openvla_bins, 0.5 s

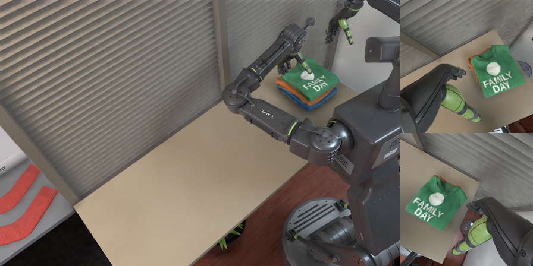R 582 -385 1538, 19 90 38, -52 -24 82, 96, tips 15 -12 123, 21 106 124, 4 106 125, -13 107 122, -28 104 102. L 389 -251 1458, 56 63 55, 52 25 -82, 96, tips 15 13 123, 21 -105 124, 4 -106 126, -13 -107 122, -28 -105 102. Base. Camera 1290, -12 -60 -79

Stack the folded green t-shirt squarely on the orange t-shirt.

done
